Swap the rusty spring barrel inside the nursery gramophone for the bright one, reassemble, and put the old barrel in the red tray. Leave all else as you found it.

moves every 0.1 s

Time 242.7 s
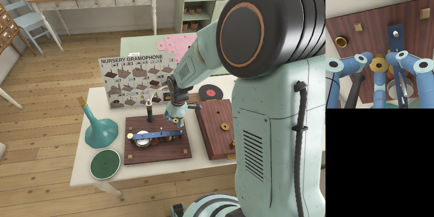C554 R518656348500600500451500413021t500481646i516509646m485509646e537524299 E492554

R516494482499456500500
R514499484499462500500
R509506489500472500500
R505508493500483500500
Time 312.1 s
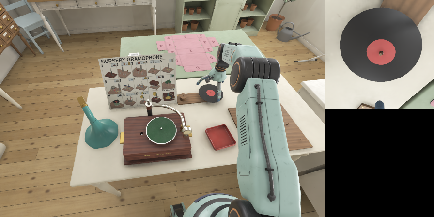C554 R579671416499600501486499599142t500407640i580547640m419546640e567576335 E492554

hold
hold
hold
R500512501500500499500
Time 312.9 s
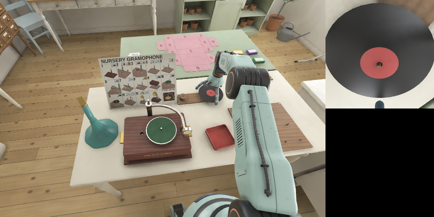C554 R579682417500600500486500599142t500407640i580547640m419546640e567586337 E492554

R500505500
hold
hold
Rt500515507i490494507m512493507
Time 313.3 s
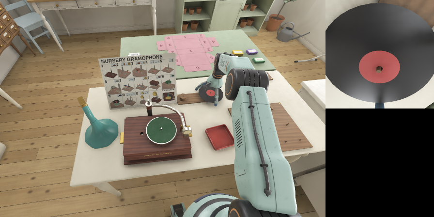C554 R579683417500600500486500599142t500407640i580547640m420546640e567586338 E492554

hold
Ri490494506m511494505
Rt500497499i500499500m499501500
Rt500501500i492495503m507497503
Rt500508503i484491506m515491506
Rt500515504i479488507m522487507
hold
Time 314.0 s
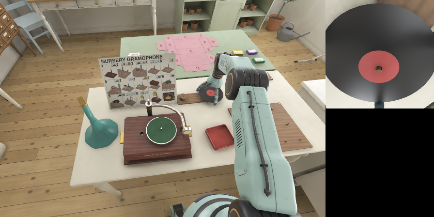C554 R579683417500600501486499599142t500416645i573541645m428541646e567586338 E492554

R500494500m520489506
R499483500
R494470504
R485460511500498500500t500513504
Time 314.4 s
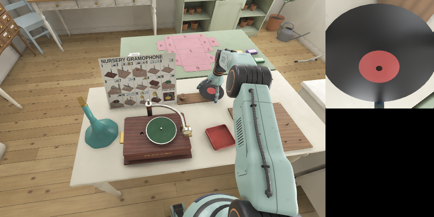C554 R578676417500600501486499599142t500417645i573541645m428540646e566582337 E492554

R475454513500497500500
R469451509500496500500
R464449504500495500500
R462452497499495500500
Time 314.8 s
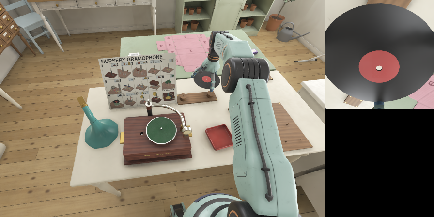C554 R565655421500600501480499598142t500417645i573541645m428540646e559574336 E492554

R458455491499495500500
R456458485500495500500
R455462480500494500500
R454465475499494500500
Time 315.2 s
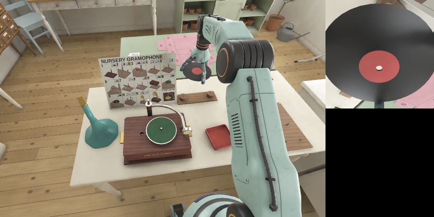C554 R546637415500600501472499596142t500417645i573541645m428540646e550557329 E492554

R455470471499494501500
R455474467500494501500
R455478463500494500500
R456482460499494500500t500514505i481489506m518489506
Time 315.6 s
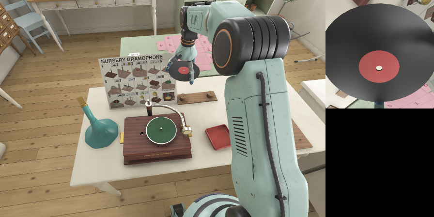C554 R526625400500600501463499593142t500417645i573541645m428540646e541540317 E492554

R458487457499493500500
R459492455499493500500
R461497451499494501500
R464503449499494501500
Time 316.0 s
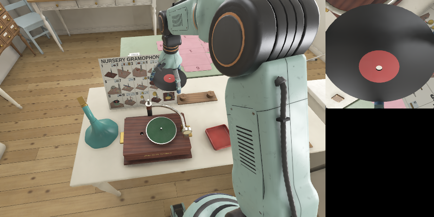C554 R508621380500600501454499589142t500416645i573541645m428540646e535528303 E492554

R469511448499494500500
R475519448499495500500
R482527448499495501500
R490535451499495501500
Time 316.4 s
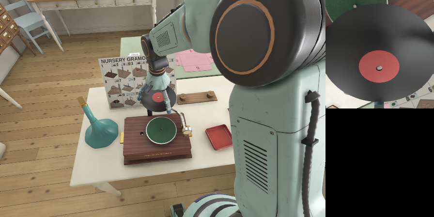C554 R497630357500600501447500585142t500416645i573541645m428540646e532521293 E492554

R499540457499495500500
R506544463500495500500
R510540471t500515505i482490506
R511530481499498500500
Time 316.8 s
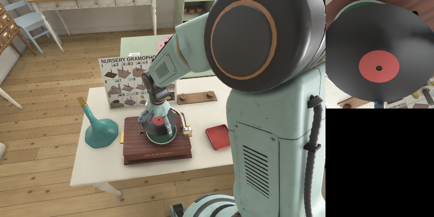C554 R498647341500600501442499581142t500416645i573541645m428540646e530521292 E492554

R508519489
hold
R501501500
R500500500
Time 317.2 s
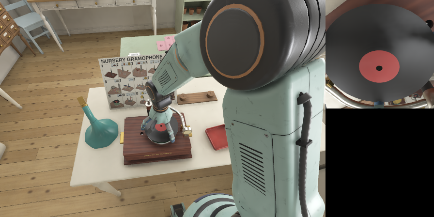C554 R500653338500600500441500581142t500416645i573541645m428540646e530522293 E492554

hold
R500501500
R500503500i483489506m518488506
R500505500
R500506500
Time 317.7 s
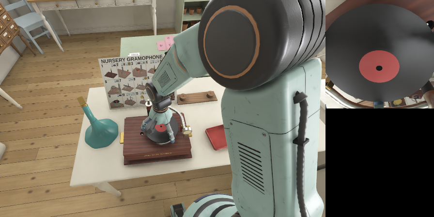C554 R500654338500600500441500581142t500416645i573541645m427540646e529523294 E492554

R500506500
R500505500
R500505500
R500505500
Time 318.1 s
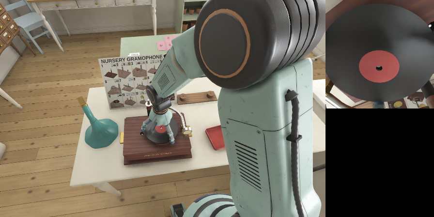C554 R500656338500600500441500581142t500416645i573541645m427540646e528524295 E492554

R500505500
R500504500
R500505500t499516504m518489505
R500505500
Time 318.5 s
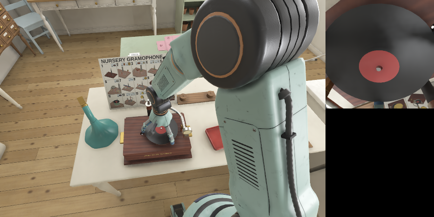C554 R500658338500600500441500581142t500416645i573541645m427540646e528525297 E492554

R500505500
R500504500
R500503500
R500500500
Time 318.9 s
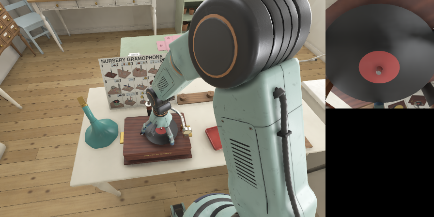C554 R500660338500600500441500581142t500417645i573541645m428540645e527526298 E492554

hold
hold
R500500500
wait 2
Rt499511504i489492505m512493505
Rt500503501i497498501m504498501
Rt500499500i501501500m499500500
Rt500497499i502501499m497501499
Rt500495498i503502498m495502498
R500498500t500490494i508505494m491506494
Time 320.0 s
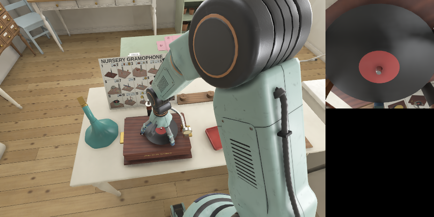C554 R500660338500600500441500581142t500413644i576543644m424542644e527526297 E492554

R500491500t500492495i507504495m494505495
R500483500t500496497i504503497m497504497
R500480500i500501500
R500482500t500501501
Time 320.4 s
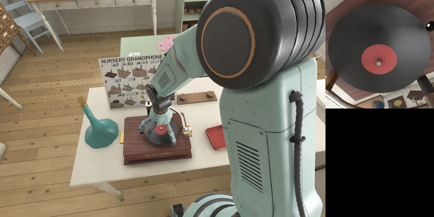C554 R500654338500600500441500581142t500406639i582547639m419547640e529522294 E492554

R500489500t500501501
hold
hold
hold
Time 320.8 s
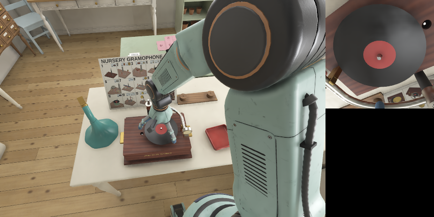C554 R500651338500600500441500581142t500407640i581547640m419547640e530521292 E492554

R501490501501501500500t500512507i488493507m510494507
R503479501501502500500t500513507
R508468502500502500500t500511505i489493505m511494506
R514462504500503500500t500507501i492495502m510494502
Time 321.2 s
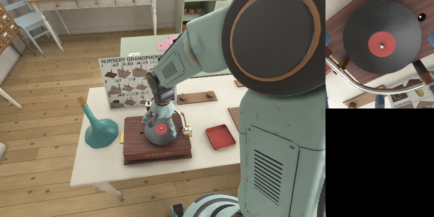C554 R503640339500600501443499582142t500419647i569540646m429541646e534517287 E492554

R524462508500504500500t500505500i488493501m509494501
R534467510499505500500i489494500m510494500
R542476512499505499500t500505500i490494500m510494500
R546484514500505499500t500510500i490494500m510494500
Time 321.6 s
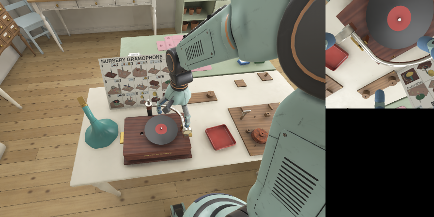C554 R519627344500600500449500586121t500426647i556532647m442533647e543512280 E492554

R548491515500505500500t500510500i490494500m510494500
R549496514500506500500t500509500i490494500m510494500
R550501515500506499500t500508500i490494500m510494500
R549504515500506499500t500508500i490494500m510494500
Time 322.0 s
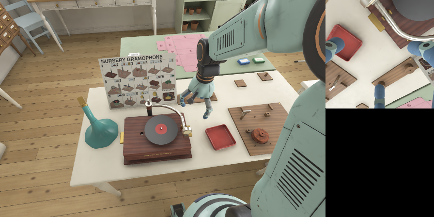C554 R540626350499600500457500590094t500438647i544525647m454526647e549512280 E492554

R549507515500506499500t500509500i490494500m510494500
R549510514500506499500t500510500i490494500m510494500
R549512514500506499500t500510500i489494500m511494500
R547513514500506499500t500509500i489494500m511494500
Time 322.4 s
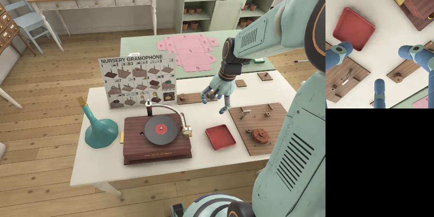C554 R562630357499600500465500594068t500450647i532518647m466519647e555515287 E492554

R547515514500506499500t500511500i489494500m511494500
R547516514501506499500t500512500i489494500m511494500
R547517514501506499500t500512500i495497500m510494500
R546517514500505499500t500512500i495497500m505497500
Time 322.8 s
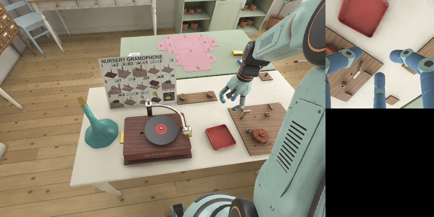C554 R582637363500600500474500597041t500464647i522513647m478512647e563520296 E492554

R546519514500505499500t500512500m504498500
R546520514501505500500t500509500i499499500m501499500
R546522514501505500500t500503498i493496497m507496497
R544523513500505499500t500505500i499500500m501500500
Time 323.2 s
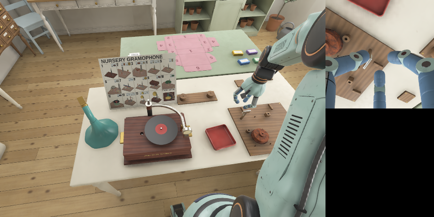C554 R602647369499600500481500598028t500474646i517510646m483510646e574529305 E492554

R540524512500504499500t500505498i494496497m506497497
R534523510501503499500t500511497i489494495m511494495
R524519507501502499500t500501501i502501501m498501501
R515515504t500498502
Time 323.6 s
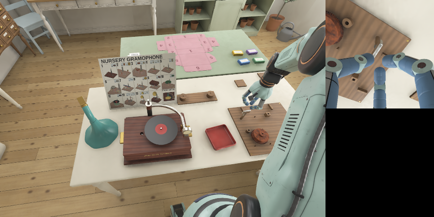C554 R616656373500600500485500599017t500481645i513508644m487508644e583539312 E492554

R507508502500501500500
hold
hold
hold
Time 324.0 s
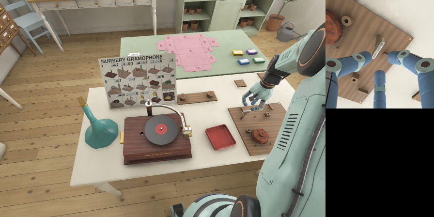C554 R617657373500600500486500599027t500478647i518511647m482511647e584541313 E492554

R499513500500500499500
R499526499
R499530499
R500525500
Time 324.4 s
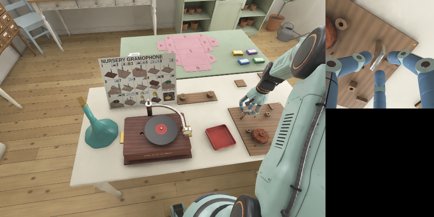C554 R617667373500600500486500599027t500478647i518511647m482511647e585545316 E492554

R500515500
R500505500
hold
hold
Rt500505500i496497500m504497500
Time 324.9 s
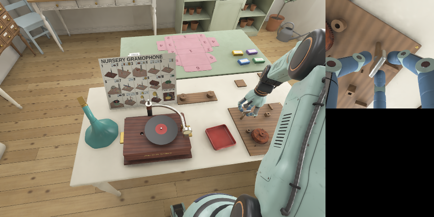C554 R617670373500600500486500599027t500478647i518511647m482511647e586548318 E492554

hold
Rt500505500i495497500m505497500
Rt500505500i495497500m505498500
Rt500505500i495498500m505498500
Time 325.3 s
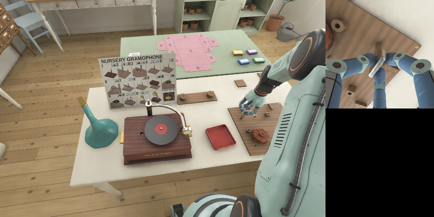C554 R617670373500600500486500599014t500485647i513507647m487508647e586548317 E492554

Rt500505500i495497500m505497500
Rt500500499i499500500m505497500
Rt500499499m505496499
Ri501500499m504497499
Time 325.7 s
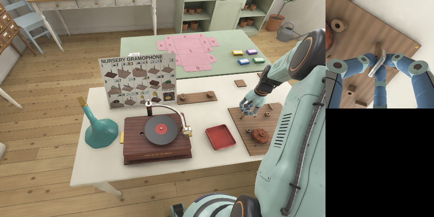C554 R617670373500600500486500599010t500484647i511507647m492506647e586548317 E492554

Rt500511496i488493494m509494494
Rt500520491i479487486m517489487
Rt500524487i474484481m523485481
R500498500i479485483m521484482
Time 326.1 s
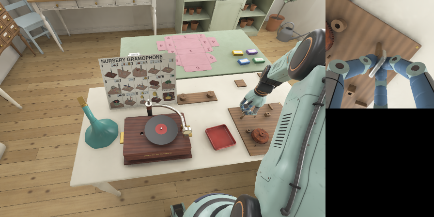C554 R617670373500600500486500599003t500487646i505506645m495505646e586548317 E492554

R500489500t500522487i480485484
R499477499i479485482
R493466498
R485458496
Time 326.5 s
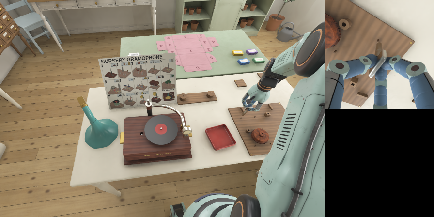C554 R615658372500600500486500599003t500487646i505506645m494505646e584542314 E492554

R472458493
R461460490
R452467488m520483482
R448472487
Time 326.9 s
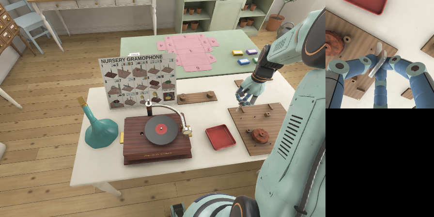C554 R597642368501600500486500599002t500487646i505505645m494505646e573528305 E492554

R446476486
R446480486
R443482485m519483483
R443484486500501500500
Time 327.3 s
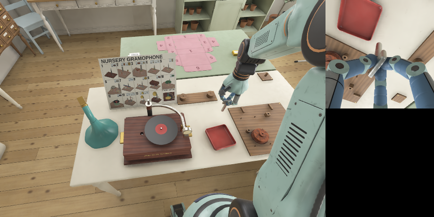C554 R573634361501600500486500599002t500487646i505505645m494505646e561519294 E492554

R443487486
R442489485
R442490485
R442491486
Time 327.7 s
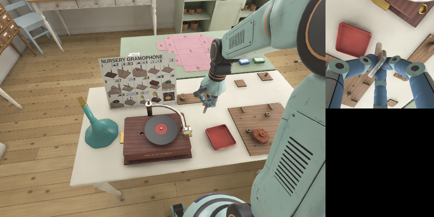C554 R548629354502600501487500599002t500487646i505505645m494505646e552514286 E492554

R441493485
R441494485
R441496486500501501500t501522487m518482484
R441498486
